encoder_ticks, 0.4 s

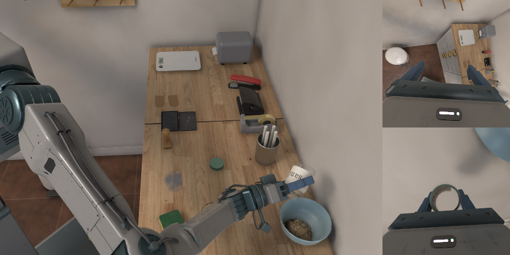R joints -29 72 94 -61 -51 87, 518 -735 202, 84 -52 16, 44 47 -77, 59. L joints 24 105 135 98 -68 -102, 434 381 450, 55 -11 -83, 41 -83 38, 110. Torso joints 836. Camera -119 -891 957, 54 48 -69, 67 -75 0
1718,2867,3115,1350,1470,3037,59,2319,3245,3582,3166,1275,883,110,836

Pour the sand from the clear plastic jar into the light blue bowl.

1705,2874,3185,1508,1458,2700,49,2320,3243,3582,3165,1273,883,110,836
